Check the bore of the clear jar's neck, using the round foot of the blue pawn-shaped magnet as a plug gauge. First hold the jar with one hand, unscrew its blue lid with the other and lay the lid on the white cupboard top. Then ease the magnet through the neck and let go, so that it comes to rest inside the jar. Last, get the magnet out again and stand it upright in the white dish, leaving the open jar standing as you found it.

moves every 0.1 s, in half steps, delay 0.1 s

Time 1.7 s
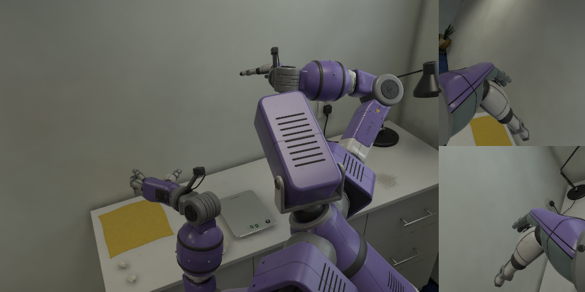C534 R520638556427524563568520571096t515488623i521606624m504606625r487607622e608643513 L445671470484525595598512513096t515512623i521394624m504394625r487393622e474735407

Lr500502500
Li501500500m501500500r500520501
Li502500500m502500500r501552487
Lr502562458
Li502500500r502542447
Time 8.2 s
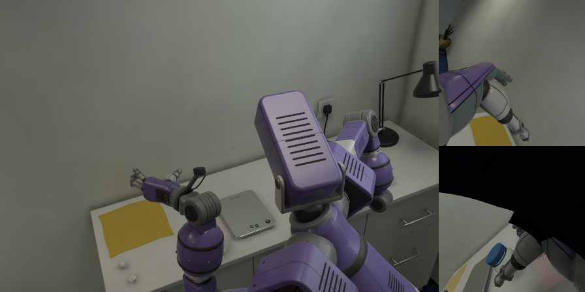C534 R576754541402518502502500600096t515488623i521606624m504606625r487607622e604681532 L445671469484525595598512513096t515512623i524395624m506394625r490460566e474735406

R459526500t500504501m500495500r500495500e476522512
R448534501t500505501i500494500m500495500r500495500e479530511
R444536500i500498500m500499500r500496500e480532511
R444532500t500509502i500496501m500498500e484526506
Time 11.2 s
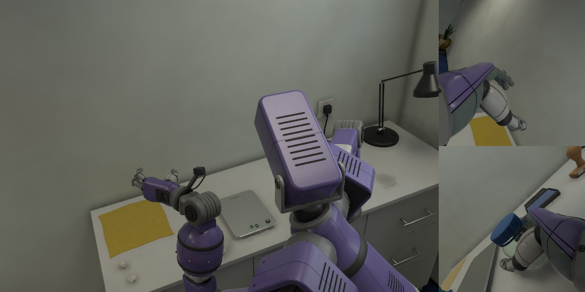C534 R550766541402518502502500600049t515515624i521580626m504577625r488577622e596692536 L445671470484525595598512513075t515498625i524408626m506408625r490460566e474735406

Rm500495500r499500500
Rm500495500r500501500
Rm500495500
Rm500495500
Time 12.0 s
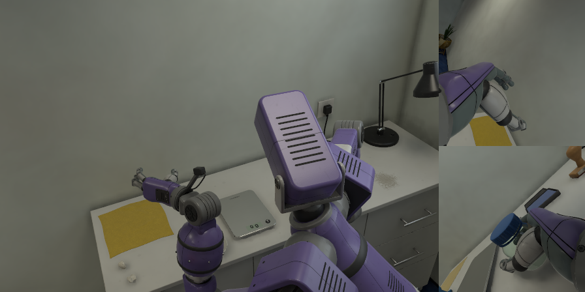C534 R550766541402518502502500600047t515513624i521583626m504568626r488575622e596692536 L445671470484525595598512513075t515498625i524408626m506408625r490460566e474735406

Rt501530491m500488495r500493499
Rt501529492i499482497m500484495r500492499
R500492500 L500504500501504504500e493506486
R500482500m501485495r501492498 L502510501499512512500e485512457
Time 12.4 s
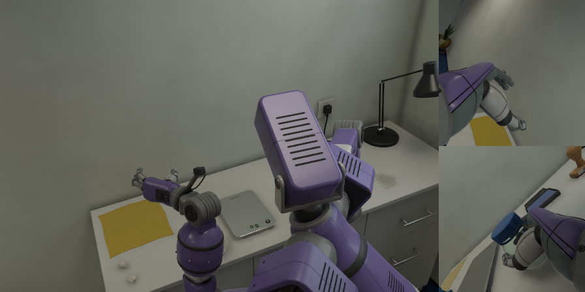C534 R550766541402517502502500600032t517524622i521576624m504567625r487574621e596692536 L445671470484525595598512513075t515498625i524408626m506408625r490460566e474735406

R495462497500498500500 L504516501496522524500e476514417
R489442493502494501500i500485498r501492498e517442492 L506524502493534535500e484520396
R477430484502486501500 L506530502493540542500e494522395
R459426475504476499500 L505532503493542542500
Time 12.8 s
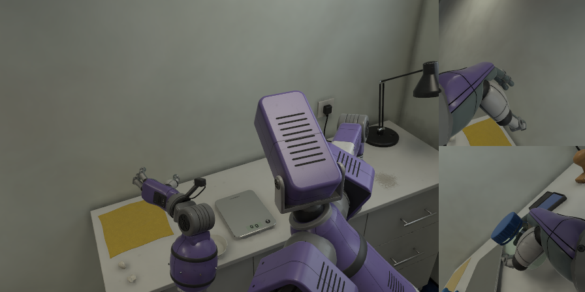C534 R549758541402517500500499600032t516523622i521574624m504566625r488572621e599684534 L446675470495526596596529497075t515498625i524408626m506408625r490460566e470738391

R445432465506468500500 L507532506493544544500
R436448458506464500500 L507530504493544544500
R427468454508458500500 L507530504493542542500
R422488451509454498500t500529492 L507530506493542542500
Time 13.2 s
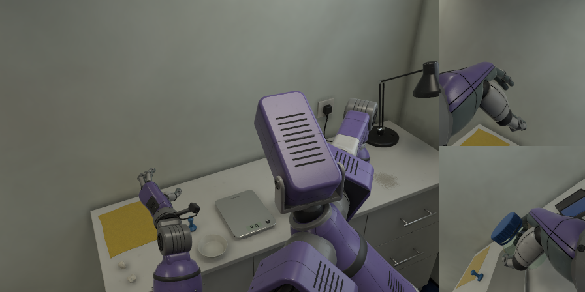C534 R538744533404519480479496598032t516523622i521574624m504566625r487572621e602670531 L449682471516534593576556467075t515498625i524408626m506408625r490460566e467738371

R419502448509454498500 L507530506493542544500
R419506448509454498500 L503528503493540542500e474452474
R419504448511454499500 L503526505493540542500e485482517
R415504447511454499500 L508526508493542544500
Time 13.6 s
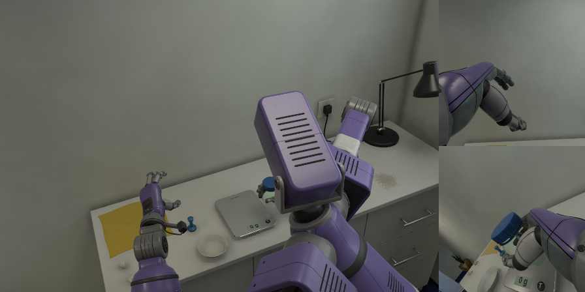C534 R521743520416522450447490584032t516523622i521574624m504566625r487572621e600671532 L451689472530547583541572445075t515498625i524408626m506408625r490460566e461726359

R415504447509454498500 L511526507493542544500
R415504447509454498500 L511526507493542542500
R413504444509452498500 L511528507493542544500
R413504444509454498500 L510528509493542544500
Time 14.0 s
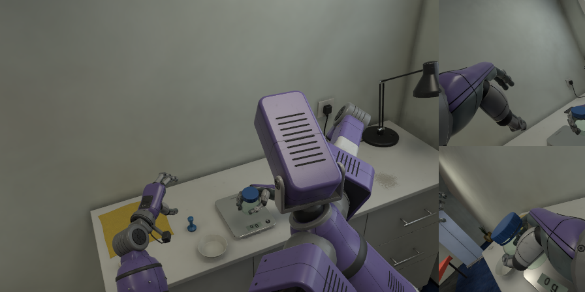C534 R506744509435526428424486563032t516523622i521574624m504566625r487572621e596680536 L453695473536560571503576435075t515498625i524408626m506408625r490460566e458725369

R413504444511454499500 L513528507491542543500
R411502446511456499500 L513528507491540543500
R412502448509458498500e416574511 L513528507491540541500
R411502446509456498500t499529492i499486498m501485494 L513528507491540541500
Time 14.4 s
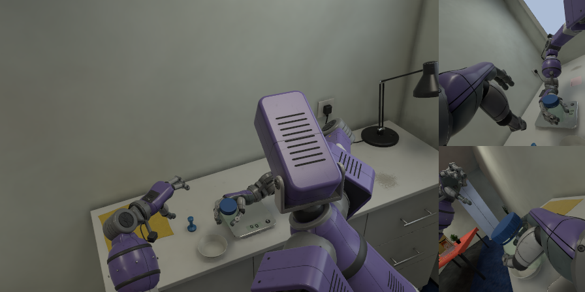C534 R488745496465532412406483531032t516523622i521574624m504566625r487572621e585697539 L455701474535575556458566437075t515498625i524408626m506408625r490460566e455718380

R408502441511454497500 L513530507491540543500
R411504439511454497500 L513530507493540544500e490454537
R426504450511462499500 L513528505493540544500e491452533
R445502459508472500500 L515528506490542545500e496458538
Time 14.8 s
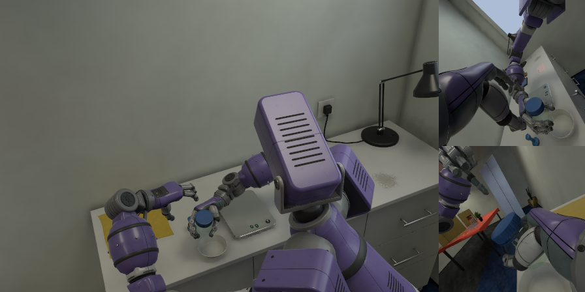C534 R470746483496538408401484497032t515523622i521574624m504566625r487572621e559708540 L457709475524588542424544452075t515498625i524408626m506408625r490460566e453710389

R469502477504484499500 L517530507491540543500e496458532
R486500490 L519530507493540544500e494448523
L515528506493540542500e497446520
L515530504491540541500e502458525
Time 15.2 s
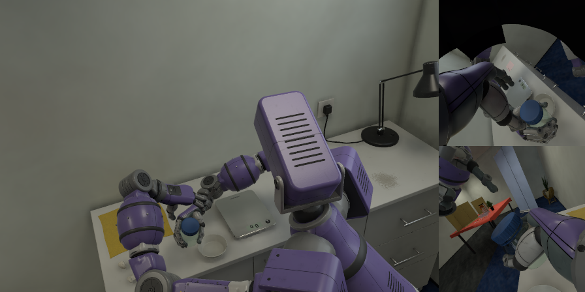C534 R460747476514542411404485478032t515523622i521574624m504566625r487572621e545709537 L460716476502595532402508483075t515498625i524408626m506408625r490460566e451700396

L514528504492534537500e504476526
L509520504495526528500e503482519
L506512502498516516500e500482508
Rt501528493i500486499 L502504501498506506500
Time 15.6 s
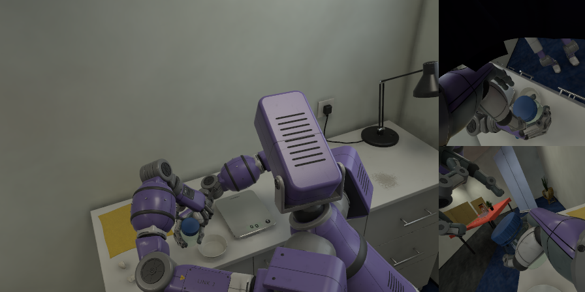C534 R460747476514542411404485478032t515523622i521574624m504566625r487572621e545709537 L462722477485595528402482507075t515498625i524408626m506408625r490460566e452693401

hold
hold
L499506502t500499500i500502500m500503500
L497516503t500498500i500501500m500502500r500500499
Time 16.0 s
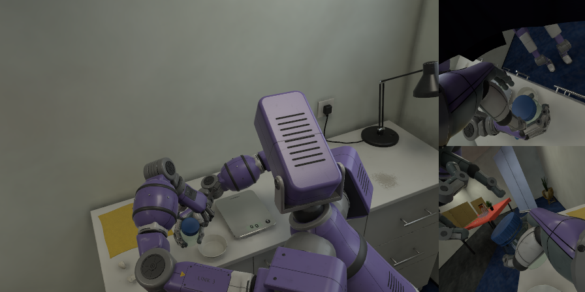C534 R460747476514542411404485478032t515523622i521575624m504566625r488572621e545709537 L463723477482594528403478512075t515498625i524408626m506408625r490460566e452692401

L496528507t500487500i499506500m500507499r500500498
L493534511t500498500i500502500m500501500r499500500
L493532511t500492500i500505500m500505500r500500499
L494528509t500505500i500499500m500498501r500500501
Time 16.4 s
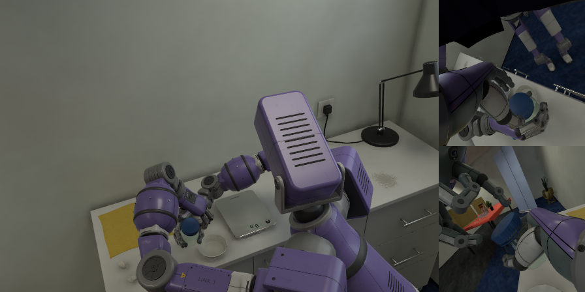C534 R460747476514543411404485478032t515523622i521575624m504566625r488572621e545709537 L462728479482594528403478512063t515491625i523412626m506413625r490460565e453694402

L497520505
L499512504i500498500
L499506502
hold
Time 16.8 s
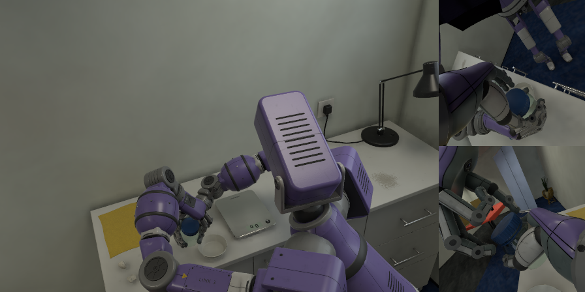C534 R460747476514543411404485478032t515523622i521575624m504566625r488572621e545709537 L461733480482594528403478512068t515495625i523411626m506411626r490460566e453697403

Rt502529493i499485498m500485493
hold
Li500502500m500503500
Lt500498500i500504500m500505500
